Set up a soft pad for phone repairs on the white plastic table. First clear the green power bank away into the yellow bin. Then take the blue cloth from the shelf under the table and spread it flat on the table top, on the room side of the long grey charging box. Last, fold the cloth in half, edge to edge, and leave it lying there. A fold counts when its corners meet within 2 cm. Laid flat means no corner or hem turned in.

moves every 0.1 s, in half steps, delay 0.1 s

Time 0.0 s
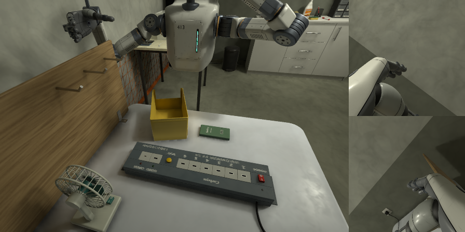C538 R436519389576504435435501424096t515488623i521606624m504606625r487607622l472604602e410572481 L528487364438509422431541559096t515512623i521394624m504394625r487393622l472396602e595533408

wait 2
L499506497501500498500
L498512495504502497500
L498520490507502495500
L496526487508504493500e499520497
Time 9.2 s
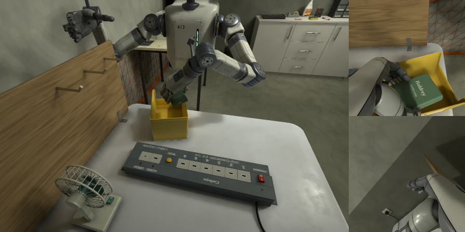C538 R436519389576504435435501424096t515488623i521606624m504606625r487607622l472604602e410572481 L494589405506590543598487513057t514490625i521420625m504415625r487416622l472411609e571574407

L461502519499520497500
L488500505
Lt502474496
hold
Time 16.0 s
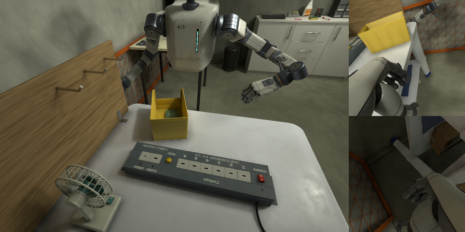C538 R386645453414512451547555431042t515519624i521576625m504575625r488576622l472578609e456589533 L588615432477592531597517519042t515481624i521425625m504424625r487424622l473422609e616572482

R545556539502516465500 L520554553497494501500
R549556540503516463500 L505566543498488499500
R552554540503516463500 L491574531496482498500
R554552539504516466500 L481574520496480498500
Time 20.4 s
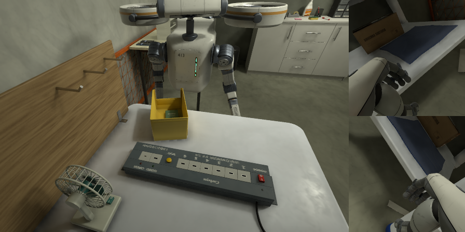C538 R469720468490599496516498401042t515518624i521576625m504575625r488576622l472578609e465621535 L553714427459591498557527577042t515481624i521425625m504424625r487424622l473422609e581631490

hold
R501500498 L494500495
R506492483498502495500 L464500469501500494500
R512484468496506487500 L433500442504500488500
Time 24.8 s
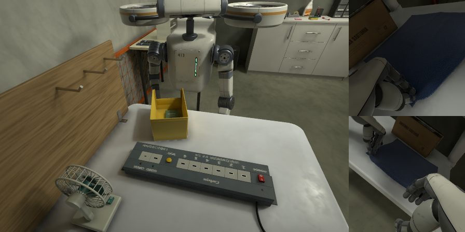C538 R478710446517598486498486401042t515518624i521576625m504575625r488576622l472578609e457626528 L517722393479598502562511578000t515461625i520453624m504448626r487453622l473451610e569639456

L503504504t505461479i498518490m501511494
hold
hold
Li497519490
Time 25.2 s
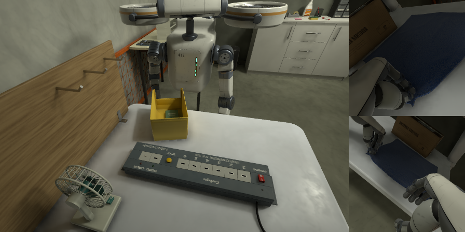C538 R478710446517598486498486401042t515518624i521576625m504575625r488576622l472578609e457626528 L517722393479598502562511578000t513457624i521452625m502448625r487453622l473451610e569639456

Li497519491
L504502502
L517494497t506465481
L531486491
L544486484
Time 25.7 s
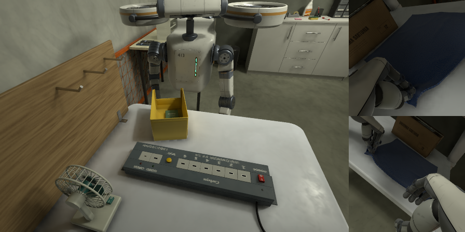C538 R478710446517598486498486401042t515518624i521576625m504575625r488576622l472578609e457626528 L520721392480598503562511578000t513455624i522452625m502447626r487453622l473451610e570639457

L550492481
L552498481t507466481
L552498481
L555498481
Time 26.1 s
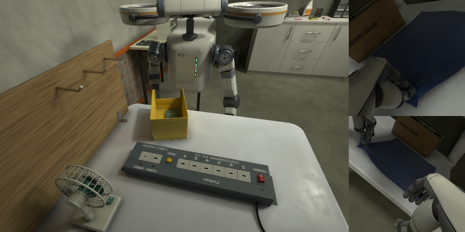C538 R478710446517598486498486401042t515518624i521576625m504575625r488576622l472578609e457626528 L532720388479598503562511578000t513455624i522452625m501447626r487453622l473451610e578637454

L552500481
L530500489
hold
hold
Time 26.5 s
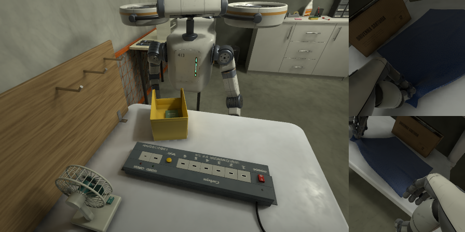C538 R478710446517598486498486401042t515518624i521576625m504575625r488576622l472578609e457626528 L539720385479598503562511578000t513454624i522452625m501447626r487453622l473451610e580636452

hold
hold
R503506459502500501500
R507512420504500502500
R508514405505498503500 L500500500
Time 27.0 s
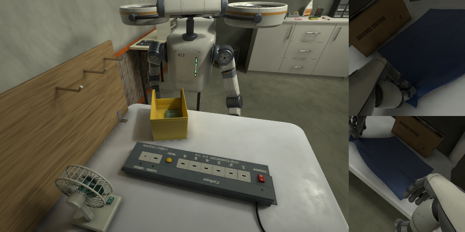C538 R478711438516598487498487401043t515518624i521576625m504575625r488576622l472578609e457630522 L539720385479598503562511578000t513454624i522452625m501447626r487453622l473451610e580636452

R507514407505498503500
R505520420505500503500
R503528432
R500536455 Li497519490
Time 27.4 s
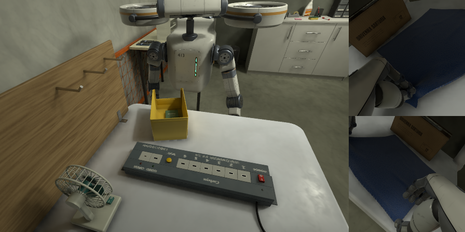C538 R479716420514599491500491400043t515518624i521576625m504575625r488576622l472578609e457637505 L539720386479598503562511578000t513454623i522452625m501446626r487453622l473451610e580636452

R497538471500500500500
R497526487
Lt508470483
R500500500
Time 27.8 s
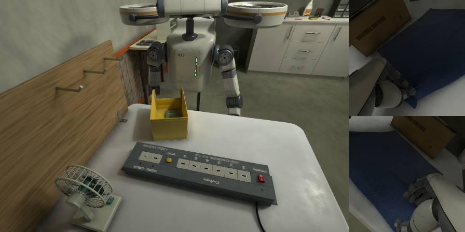C538 R478722416514599491500491400043t515518624i521576625m504575625r488576622l472578609e458638499 L539720385479598503562511578000t512450622i521454624m501447626r487453622l473451610e580636452

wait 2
R500502500
R500504500
R498504499
R500504500t500504500i500496500m500495500r500495500l500495500
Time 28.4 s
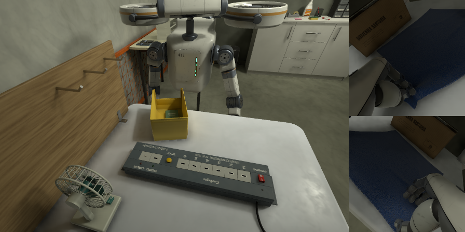C538 R478722417514599491499491400043t515518624i521576625m504575625r488576622l472578609e458639498 L539720385479598503562511578000t512450622i521454624m501447626r487453622l473451610e580636452

R500502500
Rt500504500i500496500m500495500r500495500l500495500
Rt500504500i500496500m500495500r500495500l500495500
Ri500496500m500495500r500495500l500495500
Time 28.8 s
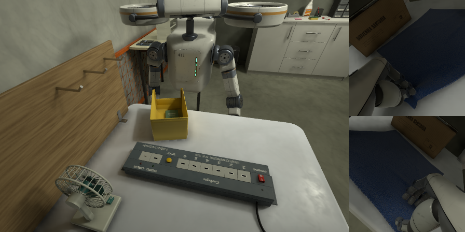C538 R478722416514599491499491400033t515522624i521571625m504569625r488570622l472572609e458639498 L539720386479598503562511578000t512450622i521454624m501447626r487453622l473451610e580636452

Rt500503500i500496500m500495500r500495500l500495500
Rt500503500i500496500m500495500r500495500l500495500
Rt500503500i500496500m500495500r500495500l500495500
Rt500504500i500496500m500495500r500495500l500495500
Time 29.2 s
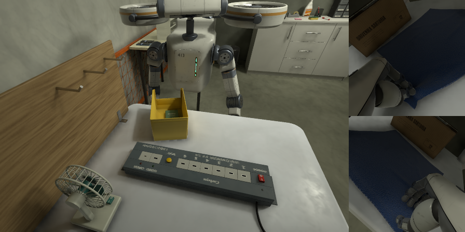C538 R478722416514599491499491400024t515526624i521566625m504563625r488564622l472566609e458639498 L539720386479598503562511578000t512450622i521454624m501447626r487453622l473451610e580636452

Rt500504500i500496500m500495500r500495500l500495500
Rt500504500i500496500m500495500r500495500l500495500
Rt500504500i500495500m500495500r500495500l501495500
Rt499504500i500495500m500495500r500495500l501495500
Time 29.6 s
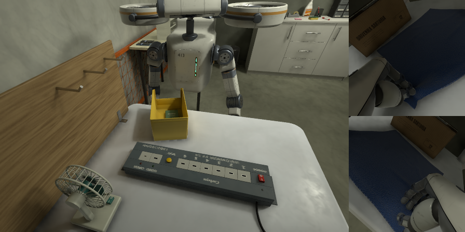C538 R478722416514599491499491400014t516530624i521561625m504557626r488558622l472560609e458639498 L539720385479598503562511578000t512450622i521454624m501447626r487453622l473451610e580636452

Rt499504500i500495500m500495500r500495500l500495500
Rt500504500i500495500m500496500r500495500l500495500
Rt500504500i500495500
Rt500505500i500495500
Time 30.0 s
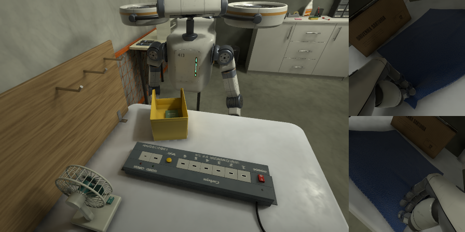C538 R478722416514599491499491400004t515535624i521555626m504551626r488552622l472554609e458639498 L539720385479598503562511578000t512450622i521454624m501447626r487453622l473451610e580636452

R500504500t500505500i500496500
Rt500505500
Rt500505500
Rt501508498i500494498m500497499
